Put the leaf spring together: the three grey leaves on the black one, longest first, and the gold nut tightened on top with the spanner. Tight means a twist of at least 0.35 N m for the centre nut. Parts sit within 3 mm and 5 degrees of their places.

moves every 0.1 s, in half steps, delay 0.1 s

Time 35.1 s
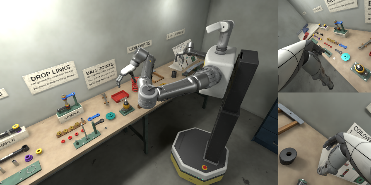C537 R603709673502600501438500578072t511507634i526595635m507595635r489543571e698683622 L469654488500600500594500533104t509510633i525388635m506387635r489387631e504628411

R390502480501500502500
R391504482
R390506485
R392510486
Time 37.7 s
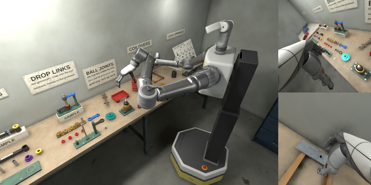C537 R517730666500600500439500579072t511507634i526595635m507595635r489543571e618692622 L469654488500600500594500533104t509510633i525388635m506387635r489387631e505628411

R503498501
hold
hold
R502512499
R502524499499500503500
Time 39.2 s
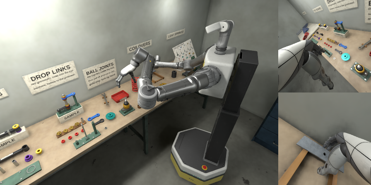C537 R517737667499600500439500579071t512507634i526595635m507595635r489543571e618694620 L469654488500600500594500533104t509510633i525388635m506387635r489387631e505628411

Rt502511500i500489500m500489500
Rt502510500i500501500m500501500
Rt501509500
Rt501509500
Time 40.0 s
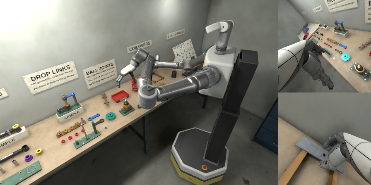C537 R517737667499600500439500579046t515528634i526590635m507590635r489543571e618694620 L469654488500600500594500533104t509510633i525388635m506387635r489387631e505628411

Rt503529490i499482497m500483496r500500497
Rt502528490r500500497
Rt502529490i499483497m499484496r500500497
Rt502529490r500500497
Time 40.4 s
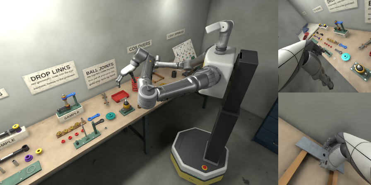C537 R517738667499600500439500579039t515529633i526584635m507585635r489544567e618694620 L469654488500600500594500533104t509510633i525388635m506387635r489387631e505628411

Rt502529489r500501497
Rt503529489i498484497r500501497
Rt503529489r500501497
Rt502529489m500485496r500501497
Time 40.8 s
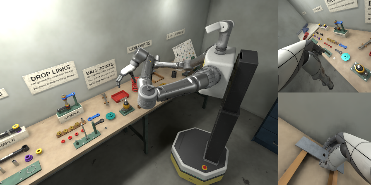C537 R517738667499600500439500579039t515529633i525584635m506585635r489544564e618694620 L469654488500600500594500533104t509510633i525388635m506387635r489387631e505628411

R502490499t502529489
R502474499t502529490r500501498
R503460501t502529489r500501499e498484515
R504450500t502529489
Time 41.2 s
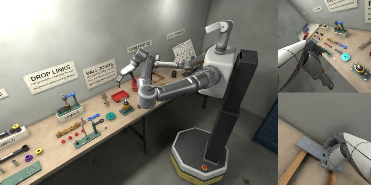C537 R517735667499600500439500579039t515529633i525584635m507585635r489546561e618694621 L469654488500600500594500533104t509510633i525388635m506387635r489387631e505628411

R509446499t502529489
R506444498t502529489
R522442498t502529489
R549434495t502529489
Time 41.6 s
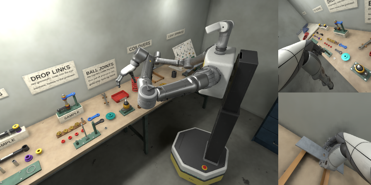C537 R519725667499600500439499579039t515529633i525584635m507585635r489546560e620691624 L469654488500600500594500533104t509510633i525388635m506387635r489387631e505628411

R580440492500498500500t502529489
R603460491t502529489
R617482489t502529489
R619492490t502529489e607510508
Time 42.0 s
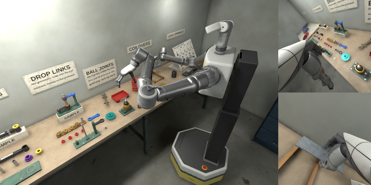C537 R535716665499600501439499579039t515529633i525584635m507585635r489546560e633692628 L469654488500600500594500533104t509510633i525388635m506387635r489387631e505628411

R619496490t502529489e609504504
R619498490t502529489e610502498
R619498490t502529489e612498493
R620498495t502529489
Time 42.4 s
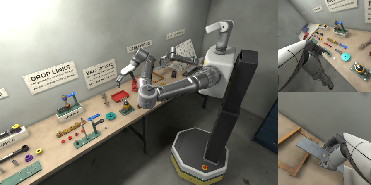C537 R560715663499600501439499579039t515529633i525584635m507585635r489546560e656694628 L469654488500600500594500533104t509510633i525388635m506387635r489387631e505628411

R620498499t502529489
R622498505499498498500t502529489
R621498511t502529489
R618496514t502529489
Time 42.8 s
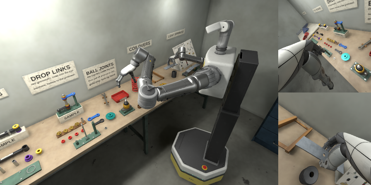C537 R584715663499600500438499578039t515529633i525584635m507585635r489546560e681691624 L469654488500600500594500533104t509510633i525388635m506387635r489387631e505628411

R616496518t502529489
R617496523t502529489
R615496528t502529489
R613496532t502529489
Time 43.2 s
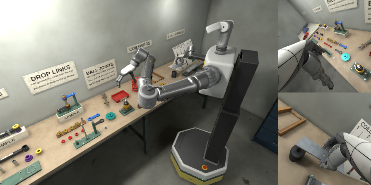C537 R608715667499600500438499578039t515529633i525584635m507585635r489546560e703685616 L469654488500600500594500533104t509510633i525388635m506387635r489387631e505628411

R611496536t501529490i499484498
R610496541t501529490
R607496545t501529489
R607496545t501529489
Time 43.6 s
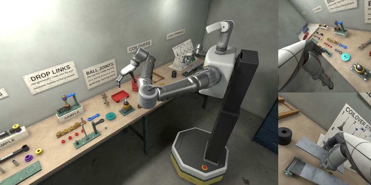C537 R631716676499600500438500578039t515529633i525584636m507585635r489546560e719678607 L469654488500600500594500533104t509510633i525388635m506387635r489387631e504628411

R607494545502498499500t501529489
R608494547t501529490
R602496544t501529490
R591500539t501529490
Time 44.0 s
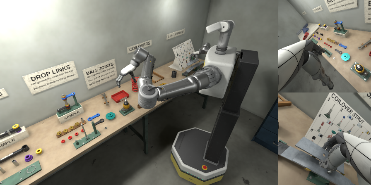C537 R653716686499600500437500577039t515529633i526584636m507585635r489546560e728670601 L469654489500600500594500533104t509510633i525388635m506387635r489387631e504628411

R568508528t501529489
R540520515t501529489
R517520504t501529489
R504510500t501529490
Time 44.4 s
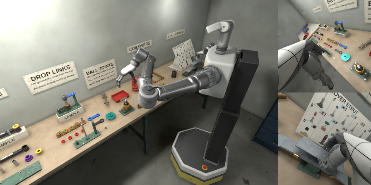C537 R666719691499600500437500577039t515529633i526584636m507585635r489546560e731667599 L469654489500600500594500533104t509510633i525388635m506387635r489387631e504628411

Rt501529490
Rt501529490
Rt501529489
Rt501529489
Rt501529489
R500492496t501529490
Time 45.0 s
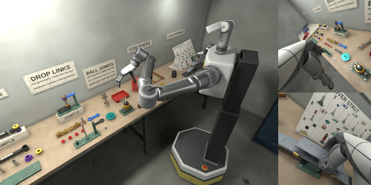C537 R666720691500600500437500578039t515529633i526584636m507585635r489546560e731668599 L469654489500600500594500533104t509510633i525388635m506387635r489387631e504628411

Rt501529490
Rt501529490
Rt501529489
Rt501529489
Rt501529489
R503496493t501529490
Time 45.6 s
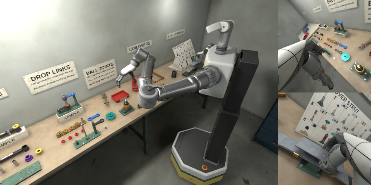C537 R666720691500600500437500578039t515529633i526584636m507585635r489546560e731668598 L469654489500600500594500533104t509510633i525388635m506387635r489387631e504628411

R506498491498502501500t501529490
R506502491t501529490
R505508492498502501500t501529490
R502518496t501529490
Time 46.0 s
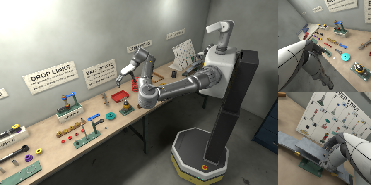C537 R667721690499600499438500578039t515529634i526584636m507585635r489546560e731668598 L469654488500600500594500533104t509510633i525388635m506387635r489387631e504628411

R501524497t501529490
R501522497t501529490i499485497
R501518497t501522493i499488498m500489498
Rt500508498i500496499m500496499
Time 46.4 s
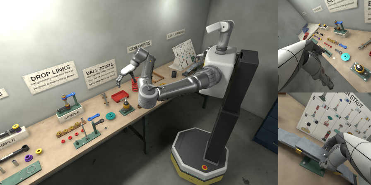C537 R667726690499600498438500578039t515529634i526584636m507584635r489546560e730671597 L469654489500600500594500533104t509510633i525388635m506387635r489387631e504628411

R501500497t500499500i500501500m500501500
hold
Ri500501500m500501500
Rt500499500i500501500m500501500
Rt500498500i500503500m500503500
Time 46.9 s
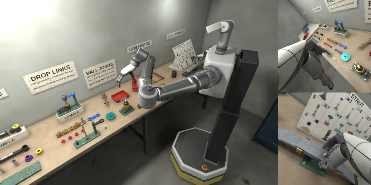C537 R667727690499600499438500578043t515527634i526586636m507587635r489546560e730672597 L469654488500600500594500533104t509510633i525388635m506387635r489387631e504628411

Rt499491500i500506500m500507500r500499503
Rt498485500i500509500m500509500r500498506
Rt497483500i500510500m500511500r500497507
Rr500498507
Rm500504500
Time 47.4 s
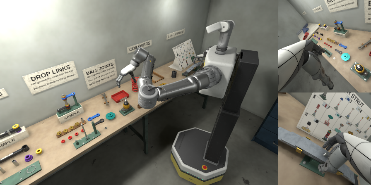C537 R667727690499600499438500578066t512513634i526595636m507596635r489544566e730672597 L469654488500600500594500533104t509510633i525388635m506387635r489387631e504628411

Ri500499500m499500500r500500503
Rt500499500m500498500
Ri500497500m500497500
Rr500500501
Rm500497500
R501494497
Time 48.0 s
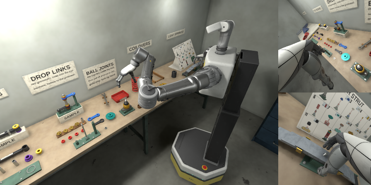C537 R667727690499600499438500578073t511507634i526596636m507597635r489543571e730672597 L469654488500600500594500533104t509510633i525388635m506387635r489387631e504628411

R501484497
R501472497
R502460499
R502452499
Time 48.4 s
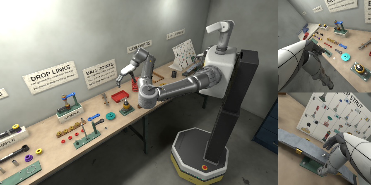C537 R666725690499600499438500578072t511507634i526595636m507595635r489543571e731670597 L469654488500600500594500533104t509510633i525388635m506387635r489387631e504628411

R501456497
R501468497
R501482497
hold
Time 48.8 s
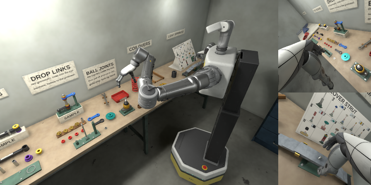C537 R667717690499600499438500578072t511507634i526595636m507595635r489543571e732666598 L469654488500600500594500533104t509510633i525388635m506387635r489387631e504628411

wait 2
Rt500499500i499501500m500499500
Rt499496501i497505501m499488498
Rt498490500i494511500m498464480
Rt498486499i494514499m499456460
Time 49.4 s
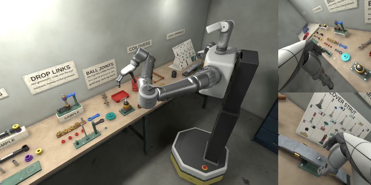C537 R667716690499600499438500578073t511506634i525597636m507593635r489543571e732666598 L469654488500600500594500533104t509510633i525388635m506387635r489387631e504628411

Rt498487499i493511498m501466455
Rm502486468
Rm501496486
Rm500499493
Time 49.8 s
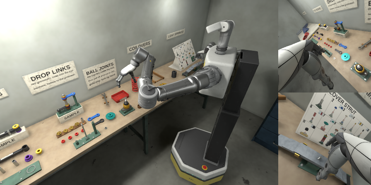C537 R667716690499600499438500578073t509491633i517612634m506547588r489543571e732666598 L469654488500600500594500533104t509510633i525388635m506387635r489387631e504628411

Rm500500495
R494498490500488500500t501507501i500497501
R478498474501470502500t501510501i500493501
R462498451501444502500t502513501i500490501
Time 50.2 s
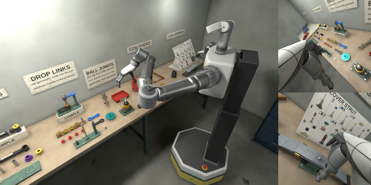C537 R666716689499600499436500577072t509491633i516612634m507547581r489543571e732665598 L469654488500600500594500533104t509510633i525388635m506387635r489387631e504628411

R445496433501420502500t502511500i500490500
R435496421500404500500t502511497i500490500
R426496414501396502500t502511494i500490497
R424496411499394503500t503511491i500489494
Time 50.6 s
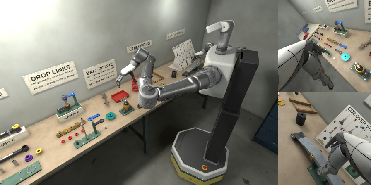C537 R656716677500600499406500535050t511506633i516599635m507547580r489543571e733659602 L469654488500600500594500533104t509510633i525388635m506387635r489387631e504628411

R424496411498392501500t502510491i500490490
R426496410498392501500t502510494i500490491
R425496413498392501500t502508497i501490494
R427496412498394501500t501506499i501490498
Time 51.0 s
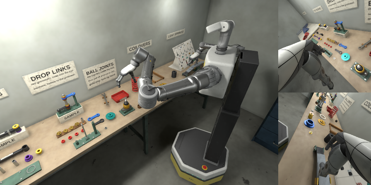C537 R640716659500600500408500461029t515520623i516584626m507547580r489543571e725657613 L469654488500600500594500533104t509510633i525388635m506387635r489387631e504628411

R427496412500394500500i500497499
R426498410500394500500t500502500i500497500
R426498410498394501500t500503500i500498500
R429508415497398499500t499497502i501493499m500500499r500500499
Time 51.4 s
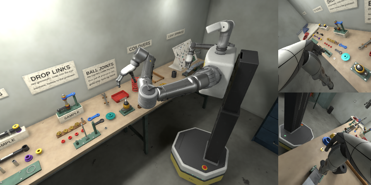C537 R624716641500600500461500408020t516525622i517577624m507547580r489543571e708656628 L469654488500600500594500533104t509510633i525388635m506387635r489387631e504628411

R434526423500404500500t500500499i500499500m500501500r500501500
R445546436500422500500t500501500i500499500m500500501e395546532
R464564454500448500500t501503499i500502500m500500501r500500501e421536517
R483566473500470500500e452520510
